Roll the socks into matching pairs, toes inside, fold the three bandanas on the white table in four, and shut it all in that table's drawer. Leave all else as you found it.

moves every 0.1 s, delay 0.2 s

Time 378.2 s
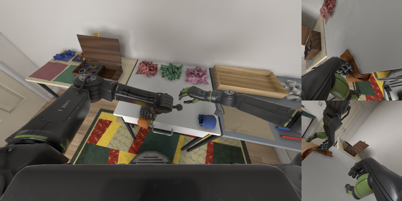C555 R551626343455587521422450538025t515527624i521566625m504566625r487567622l473568610e629566268 L498636314471588462528470409052t515488624i521419626m503425628r487417622l473416610e444570315 E500555

Lm500505500
Lm500505500
Lm500506499
Lm501506499
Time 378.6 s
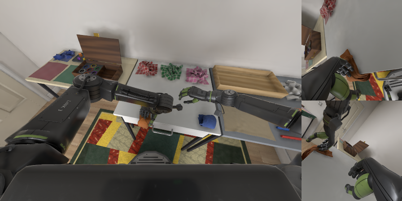C555 R551626343455587521422450538025t515527624i521566625m504566625r487567622l473568610e629566268 L498636314471588462528469409049t515488624i521419626m503430628r487417622l473416610e444570315 E500555

Lm501506499
Lm500506499
Lm500506499
Lm500504499
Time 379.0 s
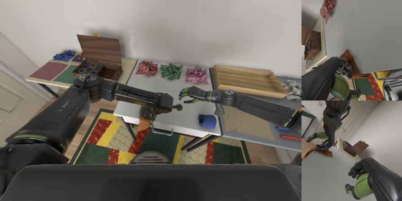C555 R551626343455587521422450538025t515527624i521566625m504566625r487567622l473568610e629566268 L498636314471588462528469409045t515488624i521419626m504438627r487417622l473416610e444570315 E500555

hold
hold
hold
hold
